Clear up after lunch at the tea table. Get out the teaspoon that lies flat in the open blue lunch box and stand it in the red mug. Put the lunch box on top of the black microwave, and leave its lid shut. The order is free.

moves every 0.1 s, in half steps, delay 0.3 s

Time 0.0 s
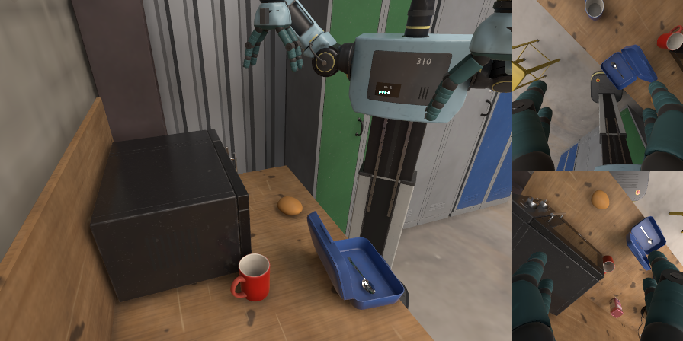C530 R514533452500600500588500453111t519434631i519566631m481566631r481434631e519492527 L586537360500600500412500547112t519566631i519434631m481434631r481566631e646500405

R503498502 L503500502
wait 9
R503500502500498500500
R508506507499494495500
R514518511496484484500e492512514
R522530518491472469500e487522525
R533540522483458455500e481534535
R550546526474446442500e473552545
R570548524460434431500e468566549
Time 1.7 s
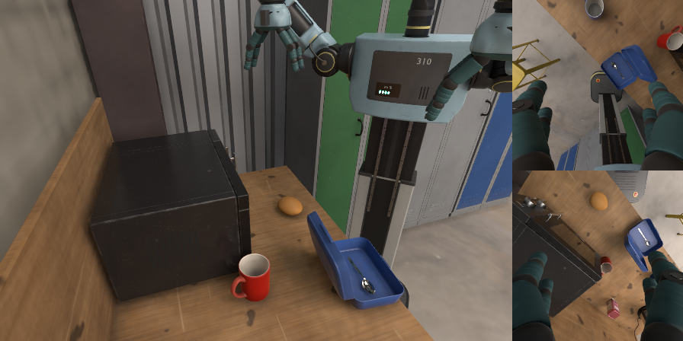C530 R515534452504600499590496456111t519434631i519566631m481566631r481434631e518494528 L586537360500600500412500547112t519566631i519434631m481434631r481566631e646500405

R589544519444428422500e464582548
R589544512435434421500e455608543
R562562502447458437500e447634529
R535592488470480461500e442656503
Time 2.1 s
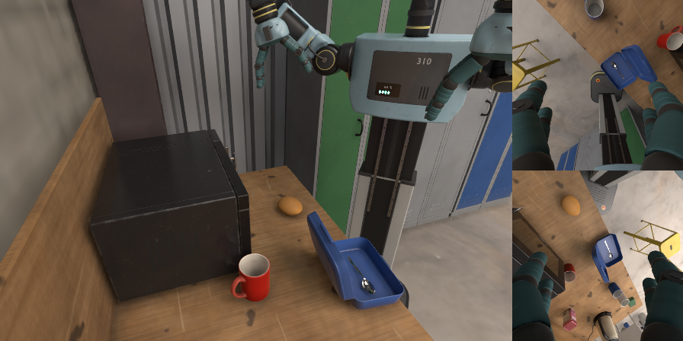C530 R523542456536593491592463487111t519434631i519566631m481566631r481434631e514502536 L586537360500600500412500547112t519566631i519434631m481434631r481566631e646500405

R523642481504494489500e441664469
R534686478535500512500e448666438
R553706478550502533500e460652411
R572698473550500549500e474638388
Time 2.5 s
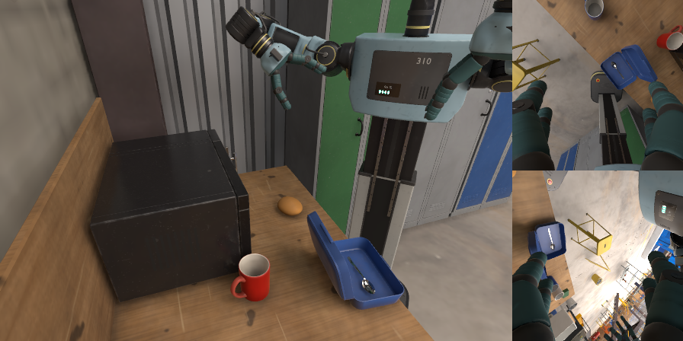C530 R534552457572567481569433529111t519434631i519566631m481566631r481434631e505523542 L586537360500600500412500547112t519566631i519434631m481434631r481566631e646500405

R583674466538498560500e487616371
R588644459522498567500e499592362
R586614454506498567500e511570362
R580584453493498566500e517548368 L505498503
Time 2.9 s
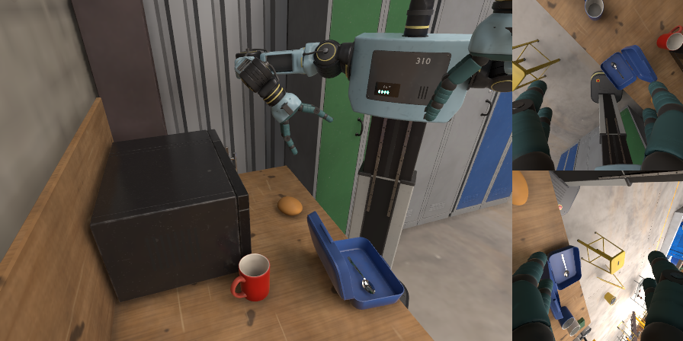C530 R541586453564577499576437514111t519434631i519566631m481566631r481434631e498550529 L586537360500600500412500547112t519566631i519434631m481434631r481566631e646500405

R573560453481498559500e524532379
R564538457474498550500e526518394
R552524464472500539500e526510415
R541512471476500528500e520504435
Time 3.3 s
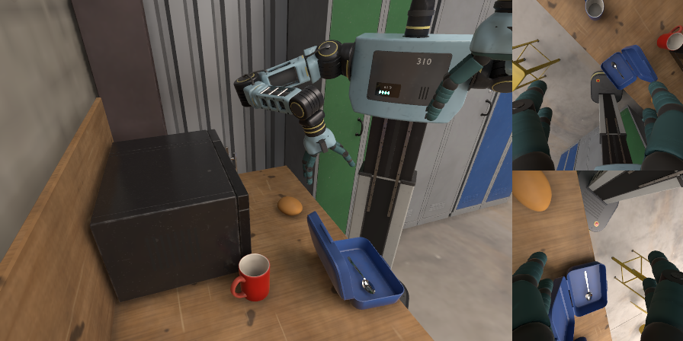C530 R556609445531595508594468511111t519434631i519566631m481566631r481434631e499565506 L586537360500600500412500547112t519566631i519434631m481434631r481566631e646500405

R527506482482500517500e516502458 L502500504
R517502491489500510500e509500477
hold
R502500501497500501500
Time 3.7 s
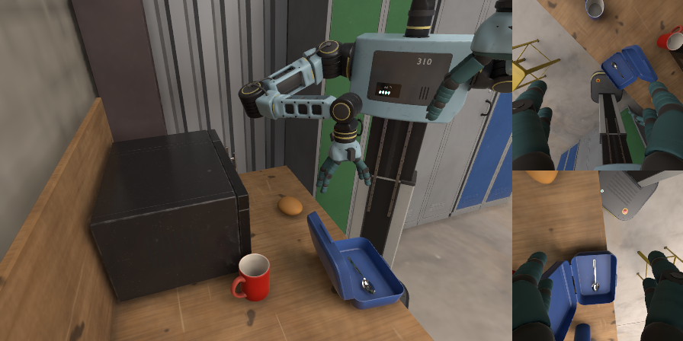C530 R565615438506600494599495515111t519434631i519566631m481566631r481434631e503567489 L586537360500600500412500547112t519566631i519434631m481434631r481566631e646500405

hold
hold
hold
hold
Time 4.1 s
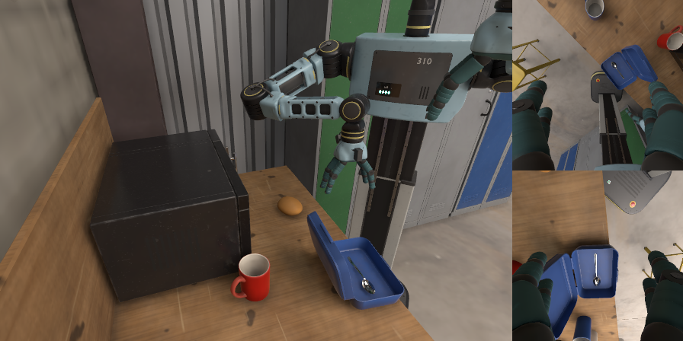C530 R567615436501599490599500515111t519434631i519566631m481566631r481434631e504567486 L586537360500600500412500547112t519566631i519434631m481434631r481566631e646499405

R503498502
hold
R504498505
R502498504
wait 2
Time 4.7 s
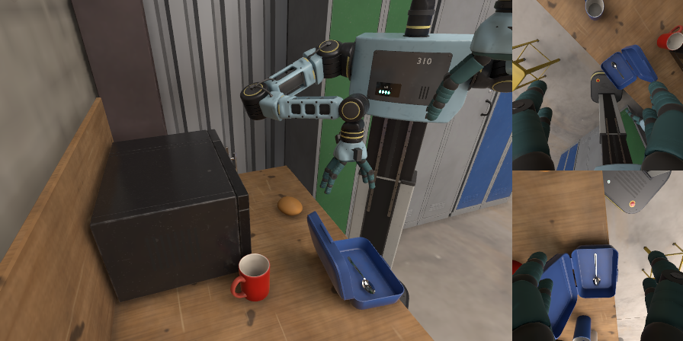C530 R567615436502599490599500516111t519434631i519566631m481566631r481434631e504567487 L586537360500600500412500547112t519566631i519434631m481434631r481566631e646499405

R507516481t500507500i500493500m500493500r500507500
R515532460t500512500i500488500m500488500r500512500
R520544444500502500500t500512500
R521548438t500511500i500489500m500489500r500511500
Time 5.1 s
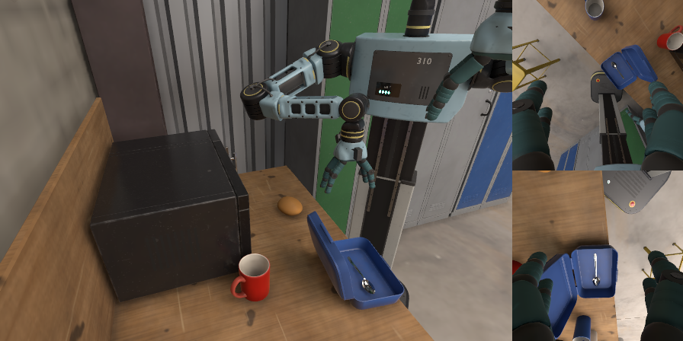C530 R567615437502599490599500516111t519434631i519566631m481566631r481434631e504567487 L586537360500600500412500547112t519566631i519434631m481434631r481566631e646499405

R521550438t500511500i500489500m500489500r500511500
R521550438t500511496i500489498m500489498r500511498
R520552440t500511490i500489493m500489493r500511493
R519554441497502501500t500515484i500488487m500488487r500512487
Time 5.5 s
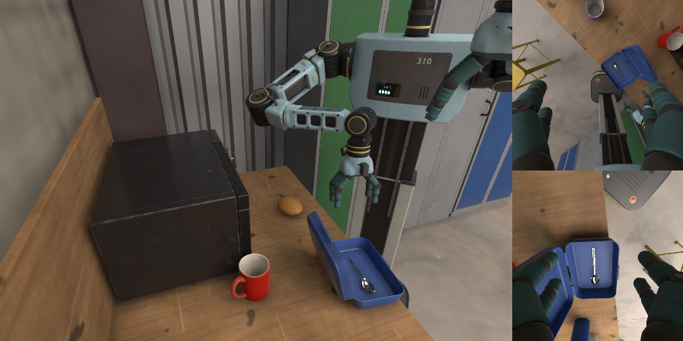C530 R570623427502600490599500515088t519449631i519553631m481553631r481447631e508570481 L586537360500600500412500547112t519566631i519434631m481434631r481566631e646500405

R517558445t500514484i500484483m500484483r500516483
R515558448t500512488i500486485m500486485r500514485
R509556459t500509492i500490489m500489489r500511489
R505552468t500508496i500492493m500492493r500508493
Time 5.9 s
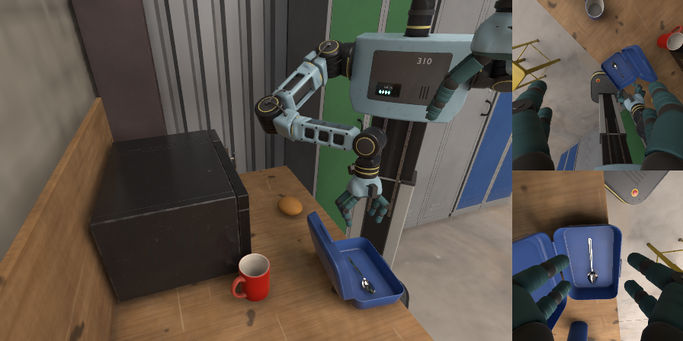C530 R573632416501600491599500514057t519465620i519539624m481539624r481461624e515574474 L586537360500600500412500547112t519566631i519434631m481434631r481566631e646499405

R502550478t500509498i500492496m500492496r500508496
R499550483t500507499i500491498m500491498r500509498
R496552491t500506500i500491499
R493552496t500505499i500494499m500494499r500506499
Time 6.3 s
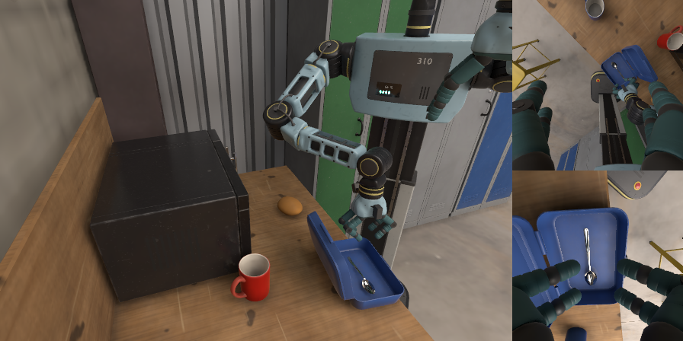C530 R574642409501600490599500514032t519477610i519525611m481525611r481475611e521577470 L586537360500600500412500547112t519566631i519434631m481434631r481566631e646499405

R491552499t500504500i500495500m500495500r500505500
R490552501t500504498i500495497m500494497r500506497
R490550501t500501500i500498500m500497500r500503500
R492544502t500504497i500494496m500494496r500506496
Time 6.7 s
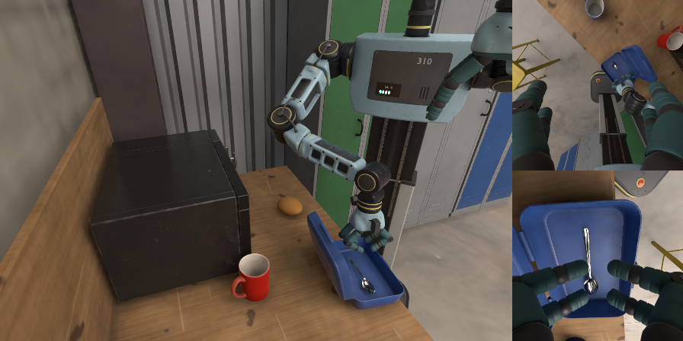C530 R573651407501599490599500514015t519485609i519517609m481517609r481483609e524580469 L586537360500600500412500547112t519566631i519434631m481434631r481566631e646499405

R496530502t500499501i500500501m500500501r500500501
R499514502m500501501
R499504502500502500500
hold
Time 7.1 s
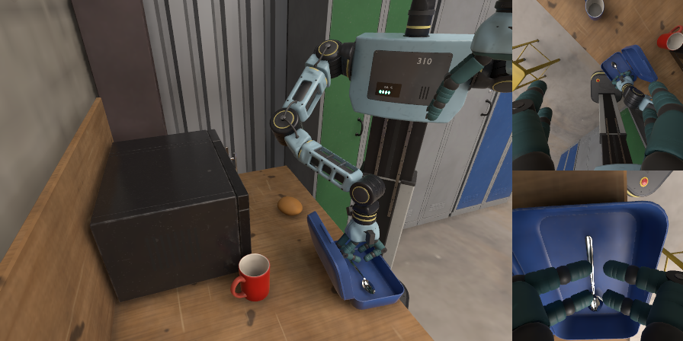C530 R572660407501599490599500514007t519488607i519512607m481512607r481488607e526583470 L586537360500600500412500547112t519566631i519434631m481434631r481566631e646499405

hold
hold
R499502502500498500500
R497506501500496500500
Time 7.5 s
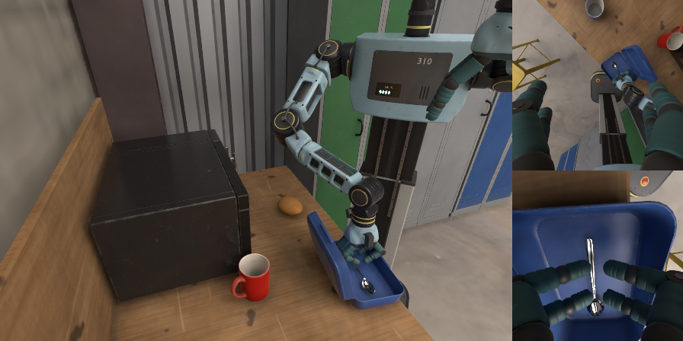C530 R572661406501599490599500513010t519486609i519513609m481513609r481487609e527584471 L586537360500600500412500547112t519566631i519434631m481434631r481566631e646499405

R495510501500494500500
R495512501500494500500
R495512501500494500500
R496512502
R499512502
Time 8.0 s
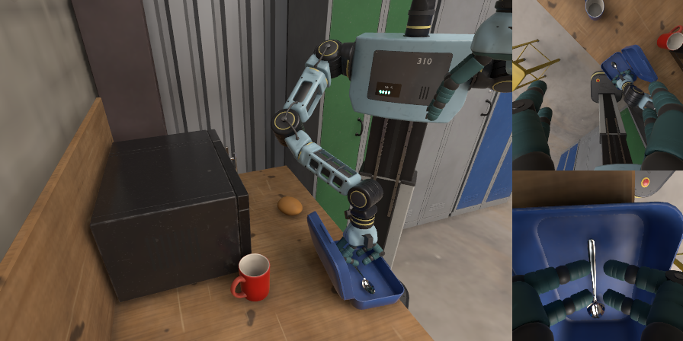C530 R571663406502599490599500515010t519486609i519513609m481513609r481487609e527584471 L586537360500600500412500547112t519566631i519434631m481434631r481566631e646499405

R501512503
R501512503
R501514503
R502514501
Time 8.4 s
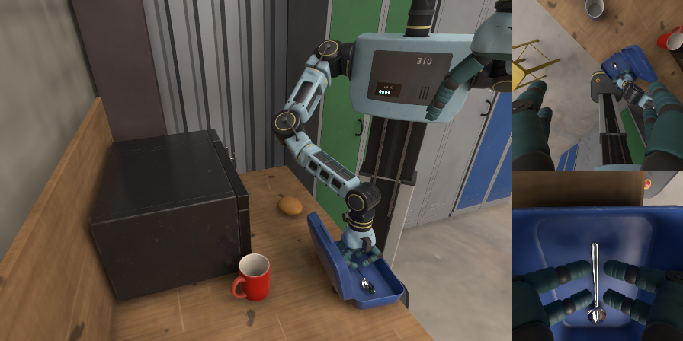C530 R570665406502599490598500517010t519486609i519513609m481513609r481487609e527584471 L586537360500600500412500547112t519566631i519434631m481434631r481566631e646499405

R502514501
R502512501
R501498503
Ri500501501
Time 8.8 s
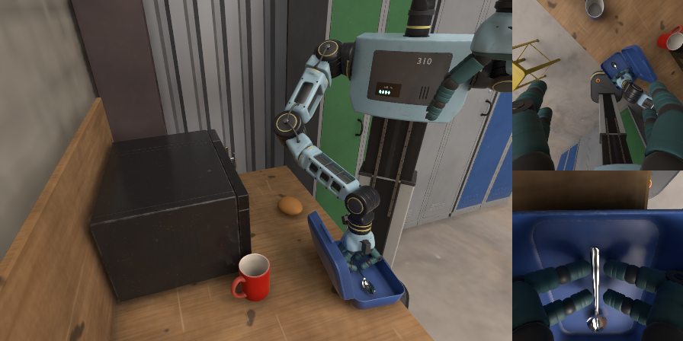C530 R570668406502600490598500517010t519486609i519513609m481513609r481487609e528585471 L586537360500600500412500547112t519566631i519434631m481434631r481566631e646499405

hold
Ri500501501
Ri500501501
Rt500500501
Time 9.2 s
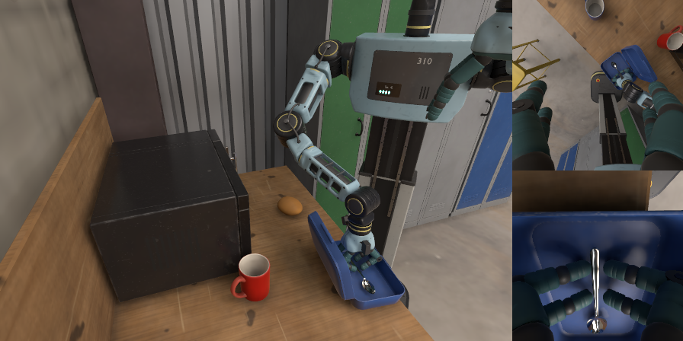C530 R570668406502600490598500517010t519487609i519513609m481513609r481487609e529585471 L586537360500600500412500547112t519566631i519434631m481434631r481566631e646499405

Rt500503500i500497500m500497500r500503500
R502500501t500505500i500495500m500495500r500505500
R502502501t500505500
Rt500505500i500495500m500495500r500505500
Rt500505500i500495500m500495500r500505500
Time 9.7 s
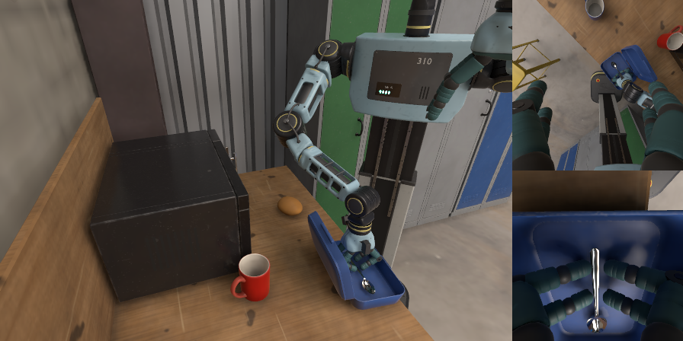C530 R570668406502599490598500517009t519488609i519513609m481513609r481488609e528585471 L586537360500600500412500547112t519566631i519434631m481434631r481566631e646499405

Ri500495500m500500501r500499500
R499502502t500500499i500498499m500499499r500502499
Rt500501498i500496497m500497497r500503497
Rt500502497i500496496r500505496
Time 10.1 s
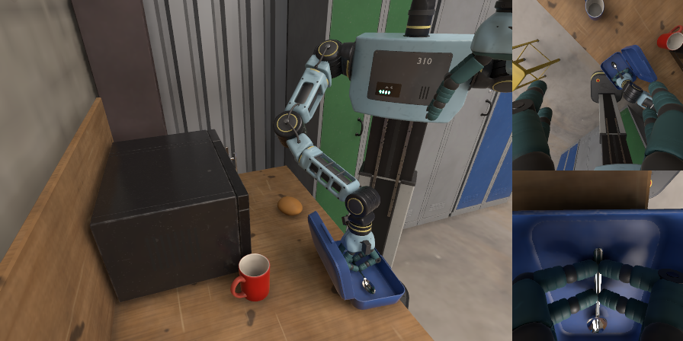C530 R570668406502599490598500517000t519493609i519508609m481508609r481492609e529585471 L586537360500600500412500547112t519566631i519434631m481434631r481566631e646499405

Rt500503498m500496497r500505497
Rr500504498
hold
hold
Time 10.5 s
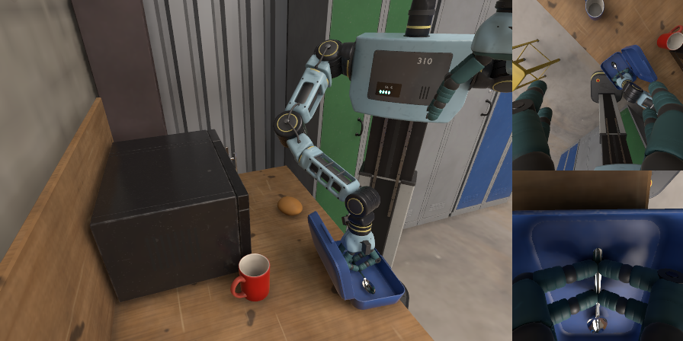C530 R570668406502599490598500517000t519493609i519508609m481507608r481493608e529585471 L586537360500600500412500547112t519566631i519434631m481434631r481566631e646500405

hold
R501492503
R501482503
R502470501
R503456502
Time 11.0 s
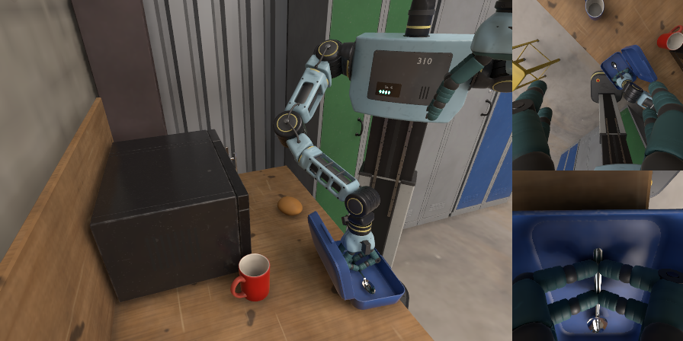C530 R570668406502599490598500517000t519493609i519508609m481507607r481493607e529585471 L586537360500600500412500547112t519566631i519434631m481434631r481566631e646499405

R507430504
R510402503
R512384503
R510374503502498501500
